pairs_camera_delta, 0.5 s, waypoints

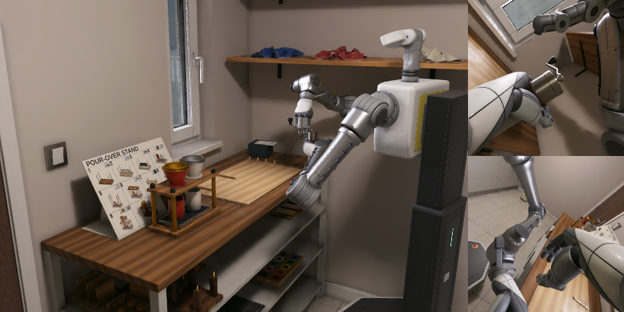R 318 -105 2000, 3 95 31, -46 29 -84, 34, tips 14 25 134, 26 76 136, 7 76 135, -11 43 71. L 399 -80 2160, 45 -37 81, 89 17 -42, 0, tips 19 -44 120, 22 -46 100, 6 -37 95, -10 -35 87. Base. Camera 1564, -1 -96 -27

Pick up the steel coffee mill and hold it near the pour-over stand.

R: position x=+0 y=+0 z=+0 thumb thumb_x=+0 thumb_y=-1 thumb_z=+0 index index_x=+0 index_y=+0 index_z=+0 middle middle_x=+0 middle_y=+0 middle_z=+0 ring ring_x=+0 ring_y=+0 ring_z=+0 | L: position x=-2 y=+2 z=-6 rotation rx=+0.1 ry=+0.0 rz=+0.1 thumb thumb_x=+8 thumb_y=-41 thumb_z=-21 index index_x=-2 index_y=-1 index_z=-44 middle middle_x=+0 middle_y=-8 middle_z=-38 ring ring_x=+2 ring_y=-8 ring_z=-34 | base forward=+0 left=+0 turn_left=+0.0
